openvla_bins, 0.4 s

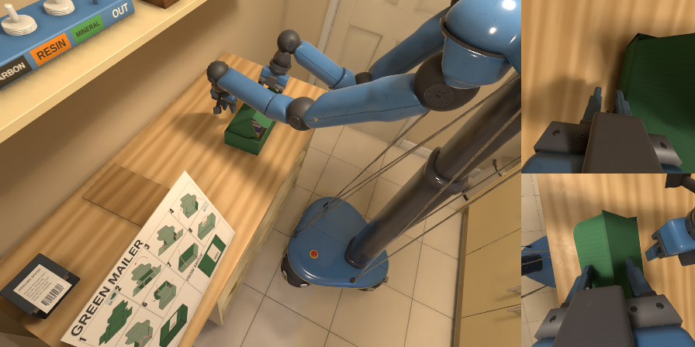R 14 -263 1056, -35 73 59, -90 -44 2, 61. L -126 -266 1145, 6 28 96, 92 36 -16, 25. Base. Camera 889, 9 -57 -82

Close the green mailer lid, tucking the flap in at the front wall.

128 128 128 128 128 128 164 139 140 138 128 129 129 68 128 128 128
